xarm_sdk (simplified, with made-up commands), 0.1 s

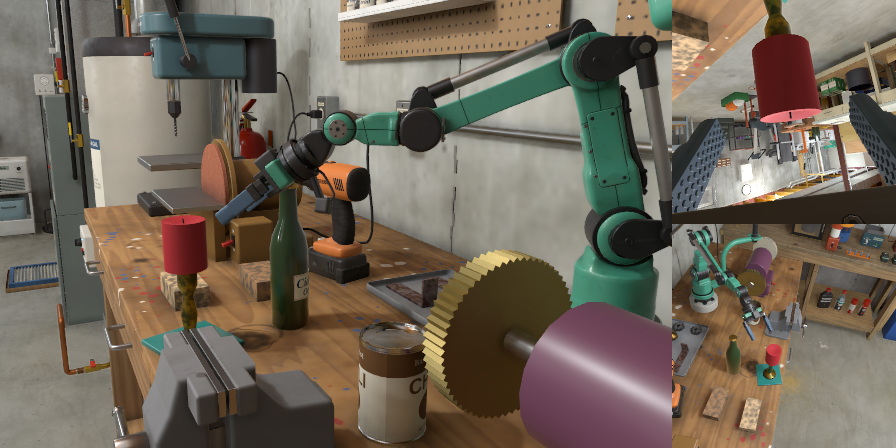R 476 -25 209, 79 -5 -61, 6 100 0, 76. Camera 207 738 376, 17 -96 -23, -98 -18 0
arm.set_servo_cartesian([476.0, -25.2, 209.3, -179.8, 52.1, 176.6])
arm.set_gripper_position(850)

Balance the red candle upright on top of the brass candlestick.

finish()
